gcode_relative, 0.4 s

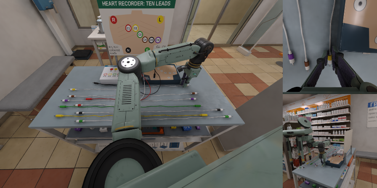R 556 -464 898, 0 -1 -100, 95 -30 1, 11. Base. Camera 228 -27 1343, 60 -23 -76, -36 -93 0

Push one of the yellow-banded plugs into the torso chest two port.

G91 G1 X0.5 Y1.1 Z44.2 A0.2 B-0.6 C-0.5 S0.0
